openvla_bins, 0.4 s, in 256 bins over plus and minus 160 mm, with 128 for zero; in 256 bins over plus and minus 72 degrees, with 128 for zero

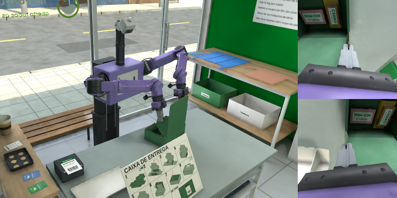R 72 119 1587, 17 93 34, 43 -38 82, 2. L 220 45 1753, 10 96 26, 78 -24 58, 2. Base. Camera 1001, 5 -90 -44

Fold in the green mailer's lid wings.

127 136 138 112 153 118 1 121 141 129 112 121 104 1 128 128 128
